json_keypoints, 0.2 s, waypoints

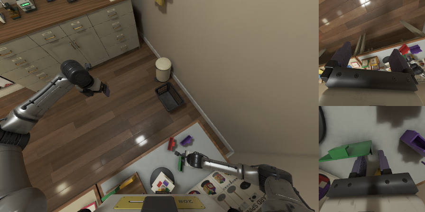R 154 -187 67, 4 21 -98, 98 -18 0, 31. L 494 325 443, 0 0 -100, 0 -100 0, 94. Base. Camera 215 0 985, 35 0 -94, 0 -100 0
{"right": {"points": [149.7, -211.4, 184.4, 128.6, -182.3, 67.0, 179.3, -191.4, 67.0]}, "left": {"points": [493.8, 325.1, 562.5, 493.8, 268.2, 442.5, 493.7, 382.2, 442.6]}, "base": [0.0, 0.0, 0.000]}

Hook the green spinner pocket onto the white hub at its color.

{"right": {"points": [149.9, -208.1, 166.1, 129.2, -178.4, 48.9, 179.7, -188.4, 48.7]}, "left": {"points": [493.9, 325.1, 561.8, 493.8, 268.1, 441.8, 493.8, 382.1, 441.8]}, "base": [-0.1, 0.2, 0.000]}
